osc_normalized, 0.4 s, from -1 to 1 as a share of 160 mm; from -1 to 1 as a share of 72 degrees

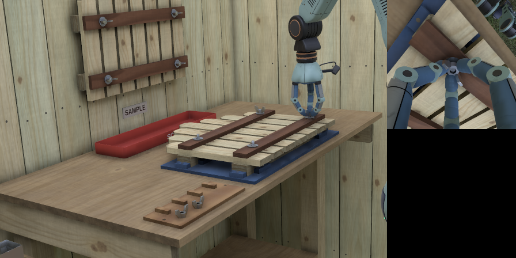R 298 -194 87, -2 -3 -100, -12 99 -3, 12, tips 0 -13 147, 14 8 147, -11 6 146. Base. Camera -211 1445 467, 47 -85 -24, -88 -47 -6

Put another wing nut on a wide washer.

[0.000, 0.000, 0.000, 0.000, 0.000, 0.000, 0.43, 0.000, -0.125, 0.001, 0.090, 0.055, 0.002, -0.103, 0.059, 0.002, 0.000, 0.000, 0.000]
